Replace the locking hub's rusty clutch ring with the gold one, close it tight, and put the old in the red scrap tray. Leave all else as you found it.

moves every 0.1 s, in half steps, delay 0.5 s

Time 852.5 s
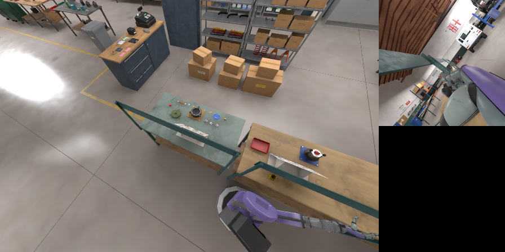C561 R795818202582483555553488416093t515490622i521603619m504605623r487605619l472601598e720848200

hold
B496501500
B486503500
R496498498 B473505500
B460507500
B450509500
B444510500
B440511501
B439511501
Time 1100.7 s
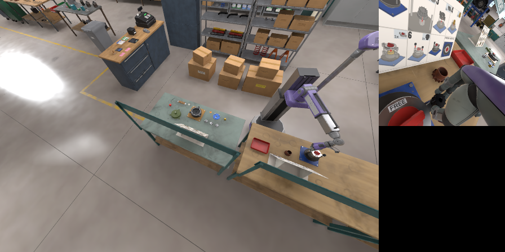C561 R808872361501600499400501508020t515529622i525564623m506564623r492528565l483531556e833821391

R501498503501442498500i500501500m500501500
R500496504500412500500t501496500i500504500m500504500
R498496504499396502500t500497500m500504500
R498498504499386502500i500504500m500502500r500500502l500500502
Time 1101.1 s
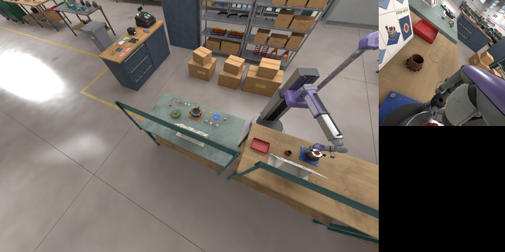C561 R807872361500600499424500565024t515527622i524565623m506566623r492528566l483531557e830822372

R499498502498384499500r499501506l499500505
R498496504498384499500i499501500l499501510
R500496504498384499500t500501500m501500500r500500505l499501507
R500498504497384501500r500500504l500500503
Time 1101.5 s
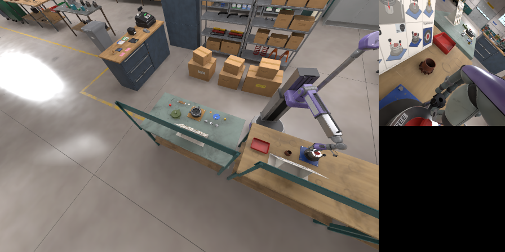C561 R808872361500600500403500526029t515525622i525568623m506569623r492528565l483531557e833822380

R498498504496384500500r500501503l500501502
R496498503496384498500r500501503l500501502
R496496503496384498500r499502504l500501505
R497496501499386497500
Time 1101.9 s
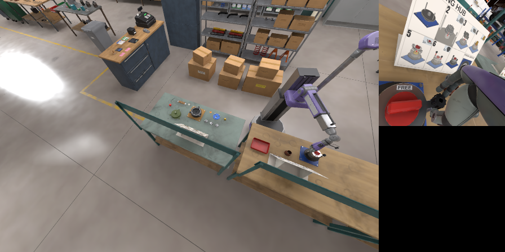C561 R808872361500600501416501446032t515524622i524571623m506570623r492529571l482531563e829821401

R496496500499384497500l500500503
R497498501499384497500
R497498501497384496500
R500498500500384496500
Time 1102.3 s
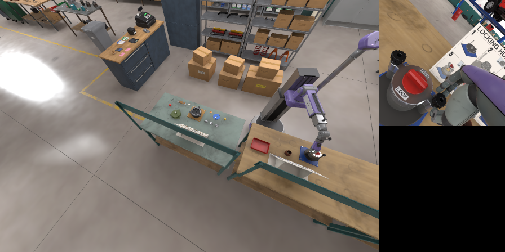C561 R808873361499600501483501401031t515525622i524571623m507570623r492530576l482532567e814821413

R498496499502384496500
R498496499501384498500
R497498501501384498500
R499498502503388499500t500504500i500494500m500497500
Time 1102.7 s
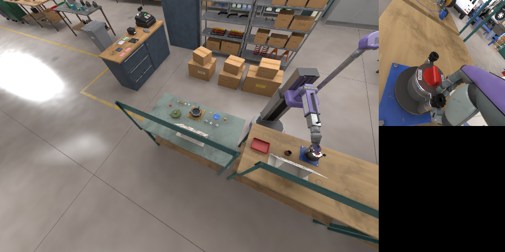C561 R808873361498600500561501421031t515525622i524571623m507570623r491531579l482532570e796821407

R499496502503400499500t500506500i500493500m500495500
R499496502503426499500i500492499
R500496500503462499500t500500499i500497499m500495500
Rt500507498i499494499m500498499r500500498
